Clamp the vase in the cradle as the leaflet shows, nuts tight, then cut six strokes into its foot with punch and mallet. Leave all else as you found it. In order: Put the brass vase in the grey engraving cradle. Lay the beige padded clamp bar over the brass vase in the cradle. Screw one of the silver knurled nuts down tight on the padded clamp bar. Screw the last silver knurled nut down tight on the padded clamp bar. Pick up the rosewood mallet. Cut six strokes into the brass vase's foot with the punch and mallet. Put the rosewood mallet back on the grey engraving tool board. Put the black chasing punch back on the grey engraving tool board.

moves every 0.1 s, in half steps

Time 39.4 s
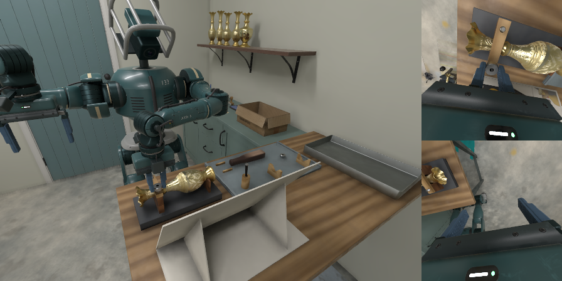C527 R389565368501600500412500453110e326542394 L461603370500600500591500541027e507552430

L502502501500614500500
L502502501500614500500
L502502501500606500500
L502502501500568500500
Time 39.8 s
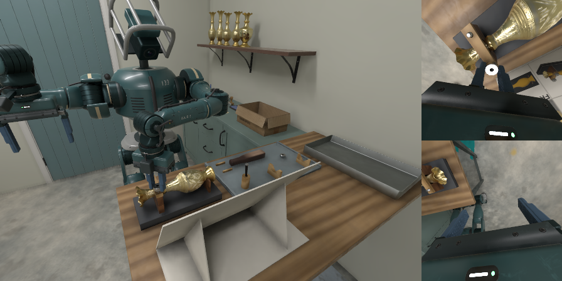C527 R389565368501600500412500453110e326542394 L461603370500600500593500463027e507552430

L502502501500528500500
hold
hold
L500500500500500500500
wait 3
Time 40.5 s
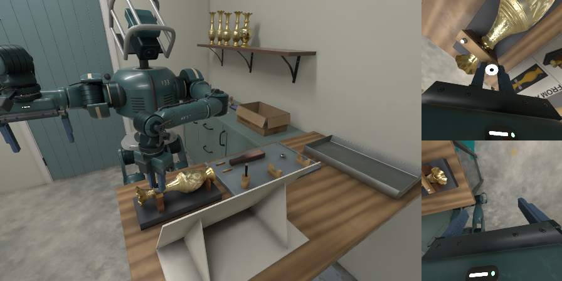C527 R389565368501600500412500453110e326542394 L461603370500600500587500451027e507552430

L500500500500500500514
L500500500500500500510
hold
hold
